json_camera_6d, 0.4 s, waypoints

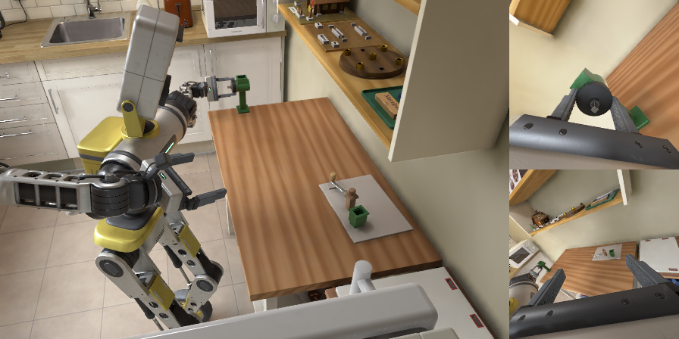R -107 12 899, 71 -18 68, 62 62 -48, 110. L -100 -379 1952, 98 -14 14, 11 97 19, 58. Base. Camera 1854, -2 -79 -62
{"right": {"position": [-0.107, 0.012, 0.899], "rotation": [0.337, -0.763, -0.551, 0.615, 0.622, -0.485], "gripper": 0.110}, "left": {"position": [-0.100, -0.379, 1.952], "rotation": [0.167, 0.173, -0.971, 0.111, 0.975, 0.193], "gripper": 0.058}, "base": [0.000, 0.000, 0.000]}

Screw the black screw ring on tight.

{"right": {"position": [-0.107, 0.012, 0.899], "rotation": [0.338, -0.763, -0.551, 0.615, 0.622, -0.485], "gripper": 0.110}, "left": {"position": [-0.100, -0.377, 1.952], "rotation": [0.170, 0.195, -0.966, 0.106, 0.971, 0.215], "gripper": 0.069}, "base": [0.000, 0.000, 0.000]}
